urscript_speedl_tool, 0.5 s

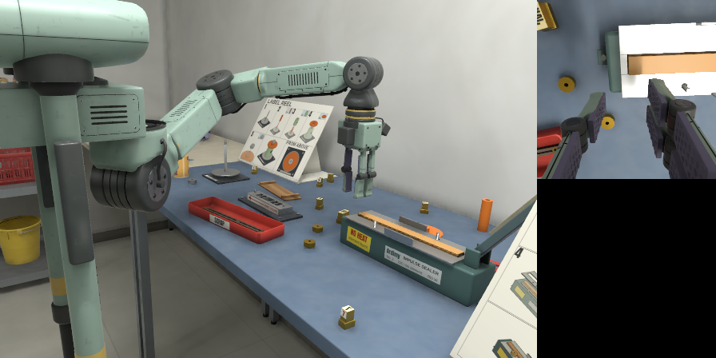R 200 255 878, 1 100 0, 52 -1 -86, 38. Base. Camera 1246, 1 27 96, 100 -2 0

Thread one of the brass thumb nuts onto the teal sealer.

speedl(in_tool([-0.027, -0.163, 0.041, 0.01, 0.00, -1.98]), a=5)
rq_move(174)
set_base([0.000, 0.000, 0.000])
